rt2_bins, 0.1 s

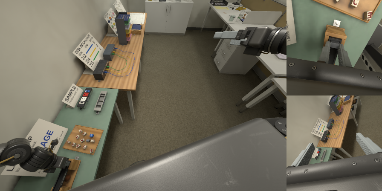R 419 -453 640, 91 18 -36, 4 -93 -37, 110. L 324 380 109, 0 0 -100, -39 -92 0, 21. Camera 120 -23 844, 57 -19 -80, -32 -95 0

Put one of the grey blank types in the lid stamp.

0 128 128 128 128 128 128 0 128 128 128 128 128 128 215
